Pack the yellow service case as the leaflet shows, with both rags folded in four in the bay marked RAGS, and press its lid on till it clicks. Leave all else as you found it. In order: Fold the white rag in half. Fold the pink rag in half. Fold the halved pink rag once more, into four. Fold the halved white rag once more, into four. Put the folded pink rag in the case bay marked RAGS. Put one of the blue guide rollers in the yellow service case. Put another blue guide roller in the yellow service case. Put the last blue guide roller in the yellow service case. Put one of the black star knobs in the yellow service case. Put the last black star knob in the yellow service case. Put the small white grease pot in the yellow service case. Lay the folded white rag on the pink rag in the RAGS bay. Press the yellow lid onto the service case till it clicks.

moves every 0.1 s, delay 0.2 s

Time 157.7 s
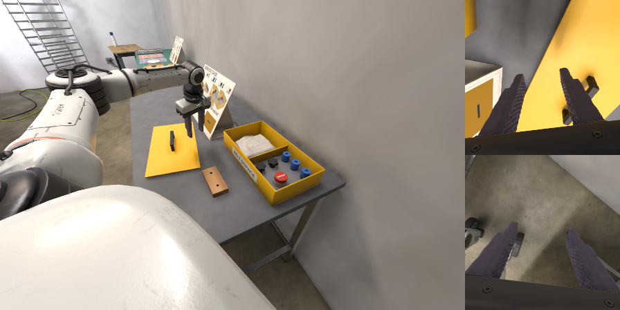C541 R613591250500600500580500440070e610520175 L453607412486596524424505436049e418536338 E547540

L467505507504517505500
L467506507505517505500
L467506506505517505500
L467506506505517504500
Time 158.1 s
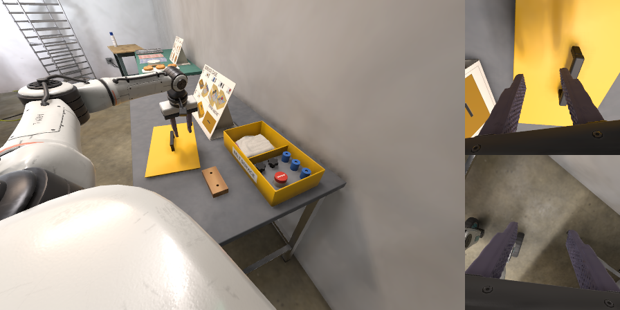C541 R613591250500600500580500440070e610520175 L440609415486594532411503455049e407540331 E547540

L470506506505516504500
L481504504503510503500
hold
hold
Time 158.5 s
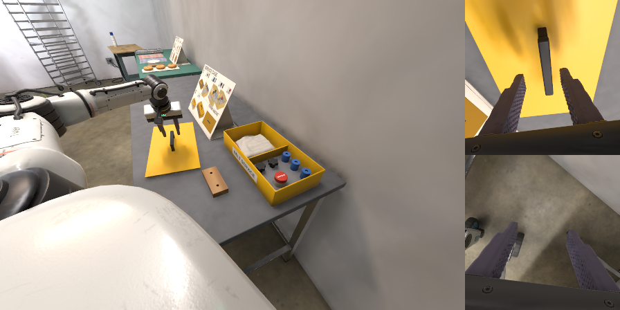C541 R613591250500600500580500440070e610520175 L428611417489591541403500475049e399544324 E547540

hold
L498511504500500500495
L497522509
L496525511
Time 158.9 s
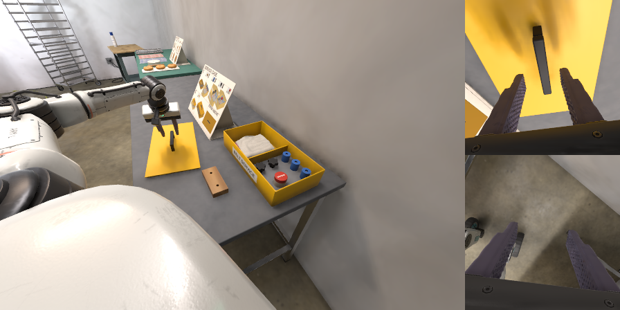C541 R613591250500600500580500440070e610520175 L428612418489590541403500475049e400543325 E547540

L497523510
L497519508
L498515506
L499512505
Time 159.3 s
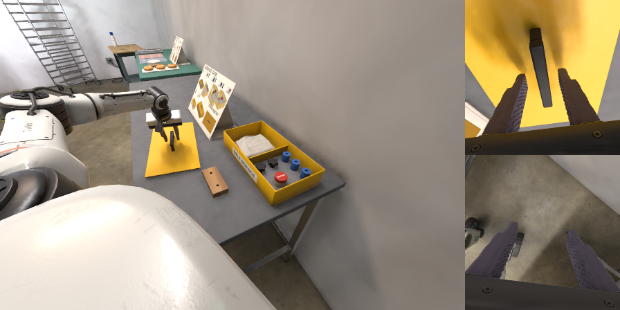C541 R613591250500600500580500440070e610520175 L426623422489591541403500475044e404542328 E547540

L498510505
L499506503
hold
L500502500500500500460
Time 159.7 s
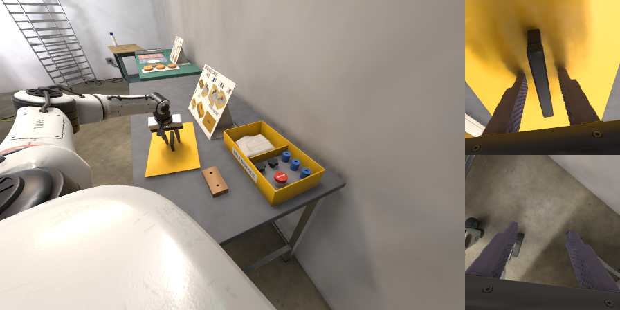C541 R613591250500600500580500440070e610520175 L426627424489590541403500476044e406542330 E547540

L500502500500500500460
L500502500500500500460
hold
L499502500499500500465
hold
